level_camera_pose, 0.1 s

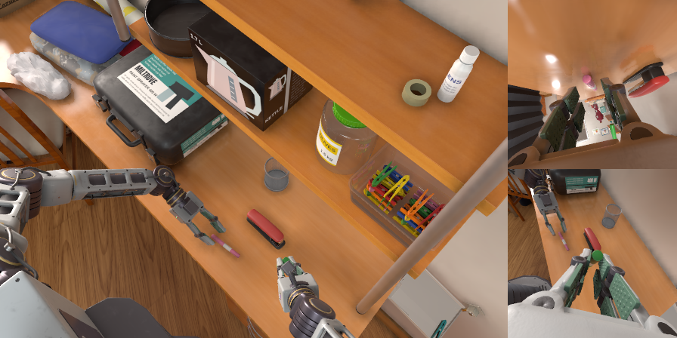R 75 1097 323, -15 72 67, 98 6 17, 16. L -131 1300 492, 68 49 -55, 62 0 78, 40. Camera 2095, 0 87 48, 100 1 0
R519774331485572567598506517016 L467825373568549445562500578040

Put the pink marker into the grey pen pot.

R519774331485572567598506517009 L468826372
